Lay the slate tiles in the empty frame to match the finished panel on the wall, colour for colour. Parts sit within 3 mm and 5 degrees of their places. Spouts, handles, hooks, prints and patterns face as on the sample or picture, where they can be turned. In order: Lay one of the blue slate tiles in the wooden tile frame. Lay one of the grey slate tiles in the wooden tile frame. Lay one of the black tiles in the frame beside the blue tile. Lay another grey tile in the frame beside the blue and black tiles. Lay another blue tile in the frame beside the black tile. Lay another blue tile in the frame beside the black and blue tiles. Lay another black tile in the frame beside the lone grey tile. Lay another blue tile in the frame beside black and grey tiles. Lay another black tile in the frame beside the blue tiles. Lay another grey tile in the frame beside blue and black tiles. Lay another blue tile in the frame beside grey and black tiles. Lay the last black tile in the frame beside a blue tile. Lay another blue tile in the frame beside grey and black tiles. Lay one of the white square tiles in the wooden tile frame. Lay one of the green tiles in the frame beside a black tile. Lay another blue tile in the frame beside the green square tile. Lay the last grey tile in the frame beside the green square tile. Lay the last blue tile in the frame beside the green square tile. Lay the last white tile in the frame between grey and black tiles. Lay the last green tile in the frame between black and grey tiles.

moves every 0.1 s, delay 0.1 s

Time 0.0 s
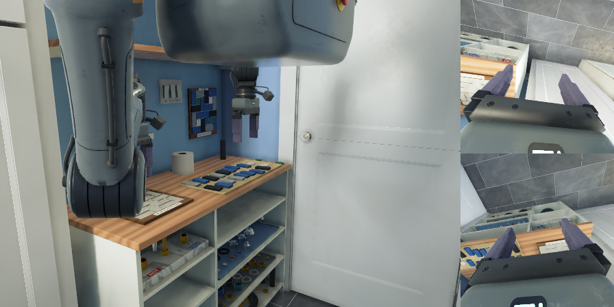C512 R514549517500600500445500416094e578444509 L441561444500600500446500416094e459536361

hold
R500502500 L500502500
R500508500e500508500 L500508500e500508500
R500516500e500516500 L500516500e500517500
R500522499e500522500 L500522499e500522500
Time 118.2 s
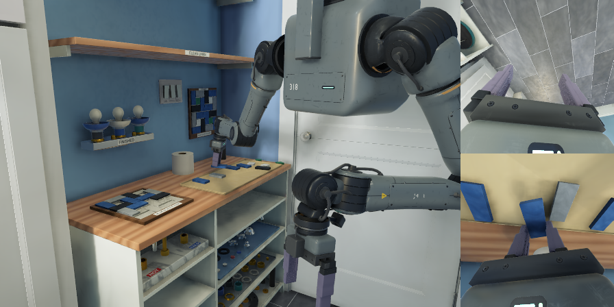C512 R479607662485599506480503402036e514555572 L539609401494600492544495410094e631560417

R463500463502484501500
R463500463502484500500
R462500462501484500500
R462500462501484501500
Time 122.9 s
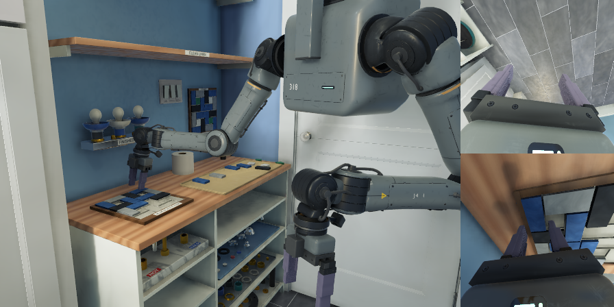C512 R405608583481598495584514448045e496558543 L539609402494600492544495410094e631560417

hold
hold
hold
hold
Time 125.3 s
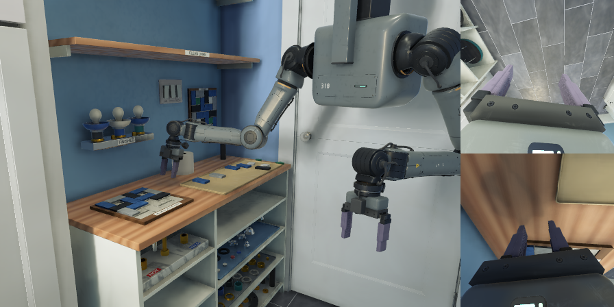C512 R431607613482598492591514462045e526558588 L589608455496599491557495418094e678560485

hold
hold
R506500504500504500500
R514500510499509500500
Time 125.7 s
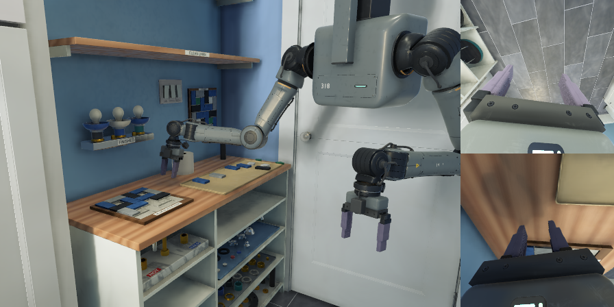C512 R432607614482598492591514461045e527559588 L589608455496600491557495418094e678560485

R524501516499513499500
R532502522499516499500
R538501527498517499500
R543501529498517499500
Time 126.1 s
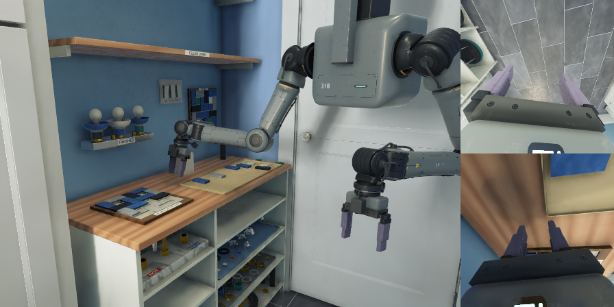C512 R443607622481598494581512442045e536563586 L589609455496600491557495418094e678560485

R544501530499517499500
R544501530499517499500
R544501531498517499500
R544501531498517499500
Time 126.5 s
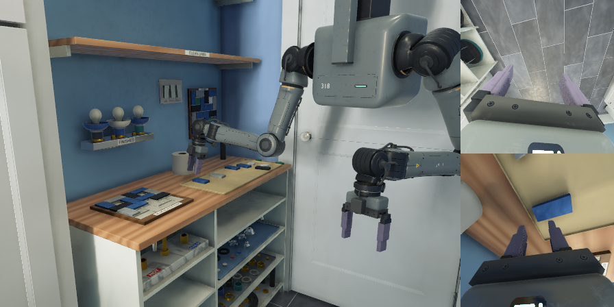C512 R463607635481598496563510423045e546567583 L589608455496600491557495418094e678560485

R544501531499517499500
R544501530499517499500
R544502530499517499500
R544501530499517499500
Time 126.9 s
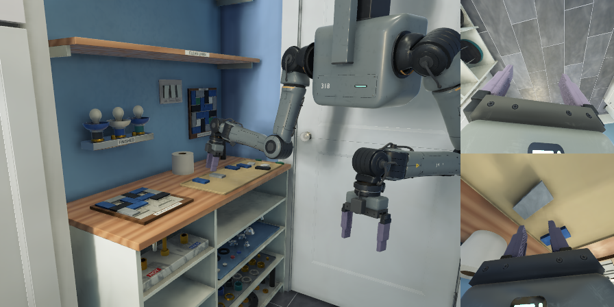C512 R480608647481598499544507410045e550568581 L589609455496600491557495418094e678560485

R544501530499517499500
R544501530499516499500
R544501531499516499500
R543501531499517499500
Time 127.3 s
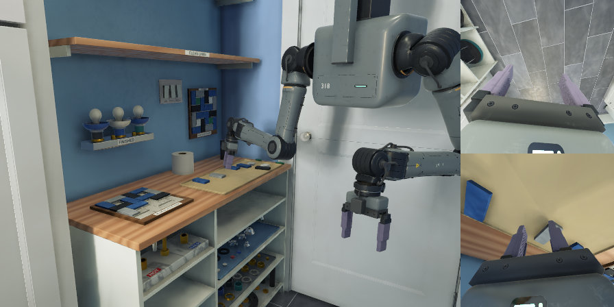C512 R502608662482598502517505402045e553568582 L589608455496600491557495418094e678560485

R544501531498517499500
R545501530498517499500
R544500530499517499500
R543501530499517499500
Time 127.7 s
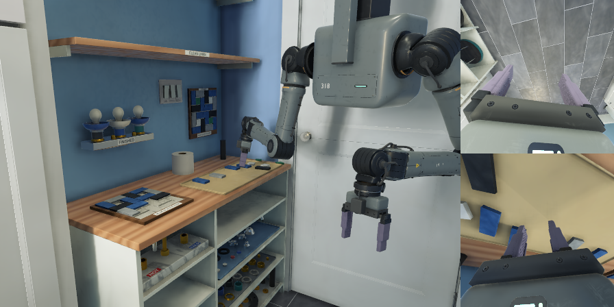C512 R522609675483599504490502401045e554568587 L589608455496600491557495418094e678560485

R540501528499517499500
R535501524499516499500
R526502517499514499500
R517502512499511499500
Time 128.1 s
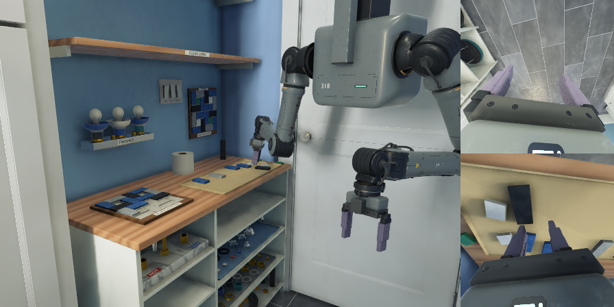C512 R538609687485599506466500406045e556568595 L589609455496600491557495418094e678560485

R508504506500506500500
R503506502500502500500
R500505499
hold
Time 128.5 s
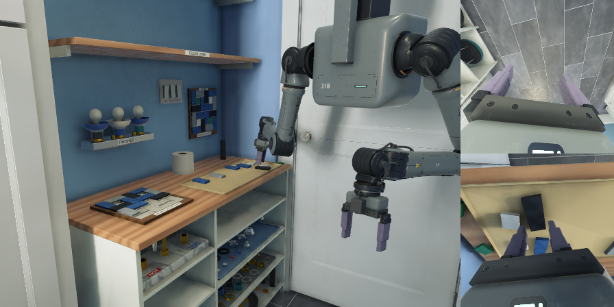C512 R542611689486599506459500409045e556568596 L589608455496600491557495418094e678560485

R500500500
hold
R500501500
R500505500
R500509500
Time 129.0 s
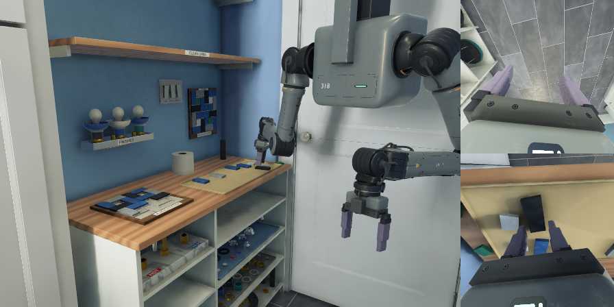C512 R542611689486599506459500409045e556568596 L589608455496600491557495418094e678560485

R500510500
R500510500
hold
hold
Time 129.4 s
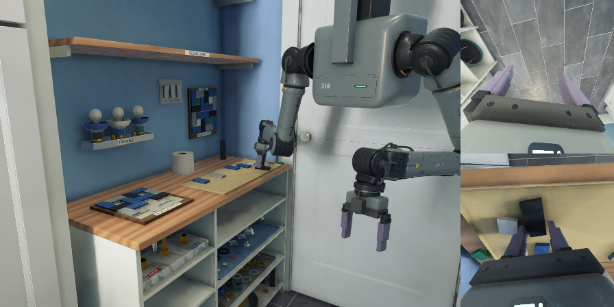C512 R542616689486599506459500409045e556568596 L589608455496600491557495418094e678560485

R500500500500500500460
R500500500500500500460
R500500500500500500460
R500500500500500500460
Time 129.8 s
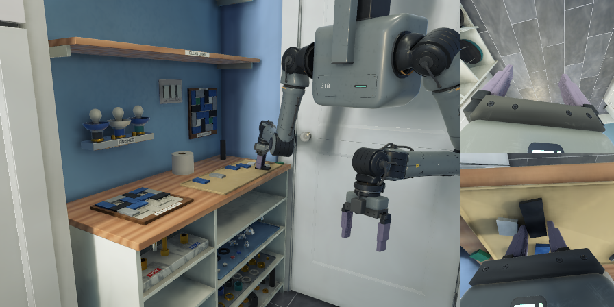C512 R542616689486599506459500409036e556568596 L589608455496600491557495418094e678560485

hold
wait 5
R500492500
R499485499
R494484496
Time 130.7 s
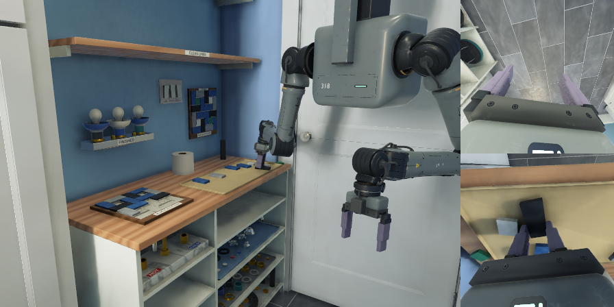C512 R542614689486599506459500409036e556568596 L589608455496600491557495418094e678560485

R487487491
R478489484500501500500
R469492478
R463495473500501500500
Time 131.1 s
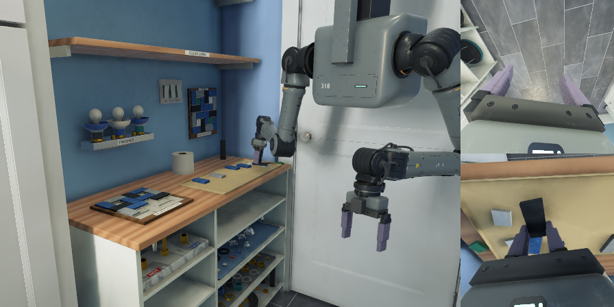C512 R534608684487599507458500409036e557568591 L589609455496600491557495418094e678560485

R460497470
R459498468500501500500
R459499467
R460500466
